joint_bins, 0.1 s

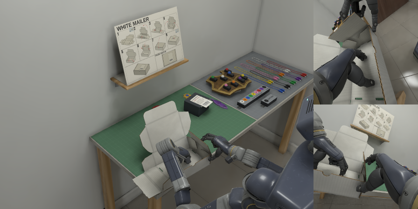R joints 5 9 -47 113 -41 -57 60, 504 -2 846, 63 25 -73, 78 -19 60, 84, tips 15 -4 124, 24 95 125, 7 96 126, -10 40 66, -22 39 60. L joints 30 52 -46 74 69 -89 -55, 542 126 779, 2 -1 -100, -22 98 -1, 78, tips 15 0 124, 24 -93 125, 6 -94 126, -10 -40 66, -21 -39 60. Torso joints 440. Base. Camera -263 921 1952, 64 -51 -58, -62 -78 1

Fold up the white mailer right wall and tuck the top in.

123 146 130 123 149 107 114 218 128 128 128 128 128 128 128 128 128 128 128 128 128 128 128 128 128 128 128 128 128 128 168 128 128 128 128 128 128 128 128 128 128 128 128 128 128 128 128 128 128 128
